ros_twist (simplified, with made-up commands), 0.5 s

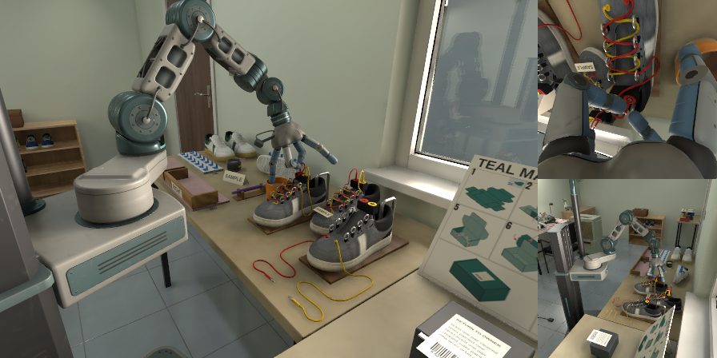R 571 -145 141, 10 -40 -91, 97 25 0, 11, tips 0 -15 127, 107 0 151, 0 15 128, -106 0 151. Base. Camera -229 -583 456, 77 54 -35, 58 -82 0

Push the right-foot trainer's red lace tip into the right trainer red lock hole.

twist: {linear: {x: -0.002, y: 0.007, z: 0.010}, angular: {x: 0.72, y: 0.18, z: 0.01}}
gripper: {position: 0.012}
thumb: {thumb_x: 0.000, thumb_y: 0.000, thumb_z: 0.000}
index: {index_x: 0.018, index_y: 0.000, index_z: -0.014}
middle: {middle_x: 0.000, middle_y: 0.000, middle_z: 0.000}
ring: {ring_x: -0.023, ring_y: 0.000, ring_z: -0.016}
cmd_vel: {linear: {x: 0.000, y: 0.000}, angular: {z: 0.000}}
